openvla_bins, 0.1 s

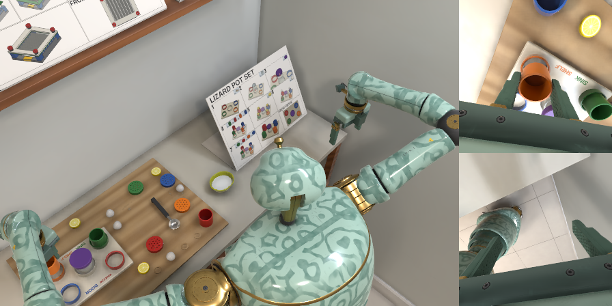R 390 -66 1380, 0 65 76, 81 -44 38, 110. L -521 316 1181, -1 64 77, 49 -67 57, 45. Base. Camera 1199, 0 -64 -77

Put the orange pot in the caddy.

128 128 128 128 128 128 255 128 131 132 128 128 128 82 128 128 128
